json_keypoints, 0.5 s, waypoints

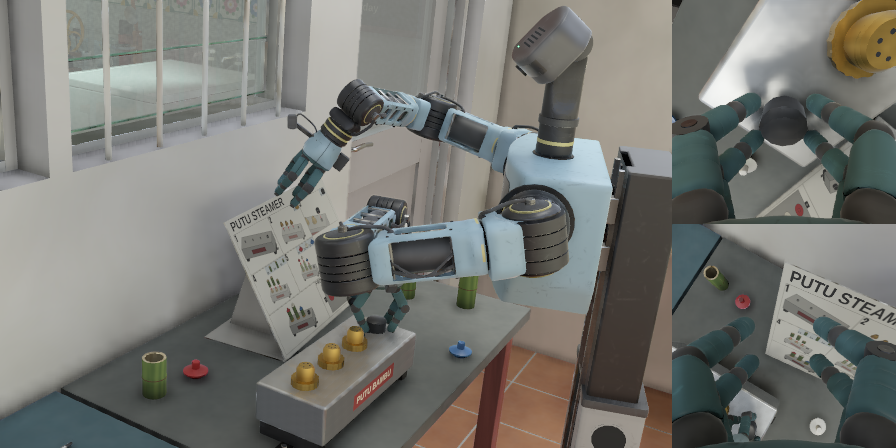R 534 -78 346, 55 13 -82, 22 -98 0, 46, tips 19 -31 131, 19 31 131, -19 31 131, -19 -31 131. L 333 -34 119, 0 0 -100, 92 40 0, 36, tips 18 26 131, 19 -26 131, -19 -26 131, -19 26 131. Base. Camera 119 1395 826, 20 -92 -33, -97 -23 7
{"right": {"points": [467.6, -93.3, 445.1, 526.6, -45.8, 346.3, 541.3, -110.5, 346.2], "thumb": [18.9, -31.2, 131.1], "index": [18.6, 31.4, 130.7], "middle": [-18.6, 31.3, 131.0], "ring": [-18.6, -31.0, 131.0]}, "left": {"points": [332.5, -33.3, 238.5, 358.0, -22.6, 118.5, 307.0, -44.9, 118.6], "thumb": [18.1, 25.5, 131.1], "index": [18.6, -26.3, 131.0], "middle": [-18.6, -26.0, 131.0], "ring": [-18.6, 26.2, 131.3]}, "base": [0.0, 0.0, 0.000]}

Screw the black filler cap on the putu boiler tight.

{"right": {"points": [467.5, -93.4, 445.1, 526.5, -46.1, 346.3, 541.1, -110.5, 346.3], "thumb": [19.0, -31.1, 131.2], "index": [18.6, 31.3, 130.7], "ring": [-18.6, -30.6, 131.0]}, "left": {"points": [332.4, -33.9, 238.8, 352.8, -25.5, 118.8, 311.8, -42.9, 118.9], "thumb": [18.1, 19.6, 131.1], "index": [18.6, -21.3, 131.0], "middle": [-18.6, -21.0, 131.0], "ring": [-18.6, 20.2, 131.3]}}
